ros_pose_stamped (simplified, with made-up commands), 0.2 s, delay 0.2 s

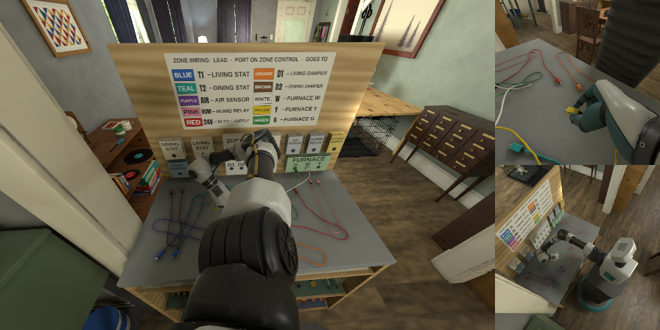R 108 -568 947, -42 -35 -84, -57 82 -6, 2, tips 16 35 123, 16 59 125, 7 45 63, -11 43 56, -22 42 51. Base. Head -83 39. Camera 0 -92 1554, 9 -77 -63, -99 -12 0
pose: {position: {x: 0.1079, y: -0.5680, z: 0.9473}, orientation: {x: 0.277, y: -0.919, z: 0.110, w: 0.260}}
gripper: {position: 0.0020}
thumb: {thumb_x: 0.0160, thumb_y: 0.0350, thumb_z: 0.1234}
index: {index_x: 0.0158, index_y: 0.0589, index_z: 0.1246}
middle: {middle_x: 0.0067, middle_y: 0.0451, middle_z: 0.0627}
ring: {ring_x: -0.0105, ring_y: 0.0434, ring_z: 0.0560}
little: {little_x: -0.0221, little_y: 0.0418, little_z: 0.0510}
base: {forward: 0.0000, left: 0.0000, turn_left: 0.000}
head: {pan: -1.451, tilt: 0.682}

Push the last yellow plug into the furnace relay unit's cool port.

pose: {position: {x: 0.1581, y: -0.5930, z: 0.9513}, orientation: {x: 0.402, y: -0.886, z: 0.160, w: 0.168}}
gripper: {position: 0.0000}
thumb: {thumb_x: 0.0168, thumb_y: 0.0404, thumb_z: 0.1215}
index: {index_x: 0.0168, index_y: 0.0522, index_z: 0.1226}
middle: {middle_x: 0.0066, middle_y: 0.0446, middle_z: 0.0631}
ring: {ring_x: -0.0102, ring_y: 0.0432, ring_z: 0.0560}
little: {little_x: -0.0215, little_y: 0.0416, little_z: 0.0512}
head: {pan: -1.449, tilt: 0.682}
